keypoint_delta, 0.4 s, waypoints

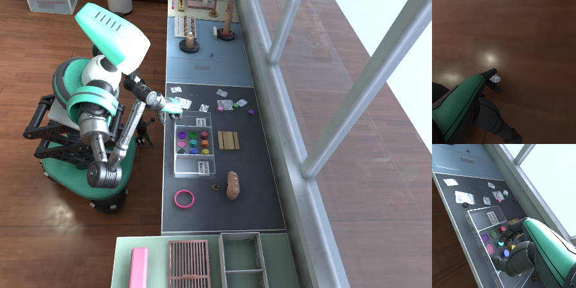R -59 896 813, 0 100 0, 79 0 61, 30, tips 16 24 124, 23 69 125, 6 70 125, -10 40 66, -21 39 60. L -239 1774 1354, 45 85 -27, 60 -52 -61, 96, tips 15 12 123, 26 -140 101, 4 -98 126, -17 -145 98, -31 -95 107. Base. Camera 1827, 11 78 62, 99 -14 0

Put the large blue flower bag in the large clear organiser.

R499501500497499498504499503t500499500i500501500m501500500r500500500l501500500 L496506501500501502500499502t500500500i500497496m500500500r500500500l500500500 B500500500
